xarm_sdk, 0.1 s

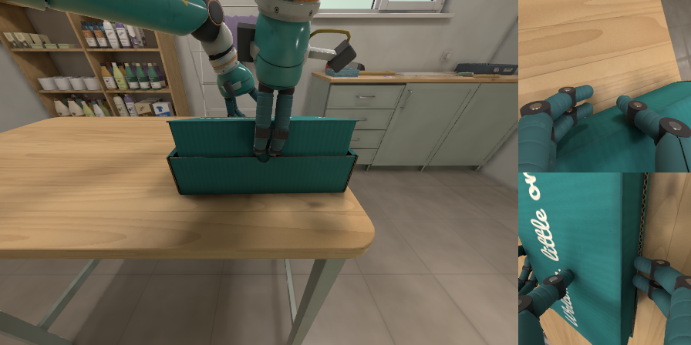R 473 -11 115, 37 10 -93, -93 -1 -37, 68, tips 0 -44 145, 12 41 147, -12 41 147. L 677 15 63, 30 -36 -89, -33 -91 25, 26, tips 0 22 145, 12 -21 147, -12 -21 147. Base. Head 0 34. Camera 196 0 217, 82 0 -57, 0 -100 0
right.set_servo_cartesian([472.6, -11.2, 114.7, -158.3, 5.2, -87.6])
right.set_gripper_position(457)
right.move_thumb(0.0, -44.1, 145.0)
right.move_index(11.5, 40.9, 146.7)
right.move_middle(-11.5, 40.8, 146.5)
left.set_servo_cartesian([676.5, 14.6, 62.8, 164.1, -22.7, -13.8])
left.set_gripper_position(176)
left.move_thumb(0.0, 22.4, 145.4)
left.move_index(11.5, -21.0, 146.6)
left.move_middle(-11.5, -20.7, 146.5)
base.move(0.0, 0.0, 0.0)
head.move(-0.1, 34.5)

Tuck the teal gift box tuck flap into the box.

right.set_servo_cartesian([469.8, -11.2, 109.4, -162.8, 5.4, -88.0])
right.set_gripper_position(427)
right.move_thumb(0.0, -41.5, 146.0)
right.move_index(11.5, 37.9, 146.6)
right.move_middle(-11.5, 39.9, 146.3)
left.set_servo_cartesian([676.0, 14.2, 62.1, 164.1, -22.8, -14.0])
left.set_gripper_position(186)
left.move_thumb(0.0, 23.2, 145.6)
left.move_index(11.5, -20.7, 147.2)
left.move_middle(-11.5, -21.2, 147.0)
base.move(-0.1, 0.0, 0.0)
